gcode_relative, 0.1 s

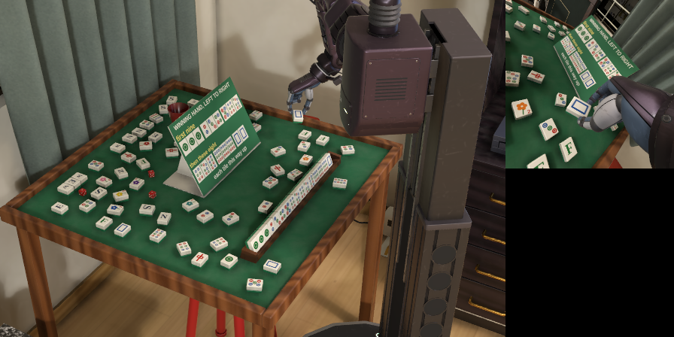R 144 -512 122, 11 8 -99, 99 1 11, 13, tips 12 20 104, 13 55 105, 5 37 55, -8 33 50, -18 34 44. Base. Camera 476 1558 1367, -8 -82 -57, -100 10 0

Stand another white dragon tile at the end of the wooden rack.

G91 G1 X-11.3 Y16.2 Z2.9 A-4.0 B-2.4 C6.2 S0.0
M100 (thumb) 0.7 1.0 -0.7
M100 (ring) 0.1 0.4 -1.5
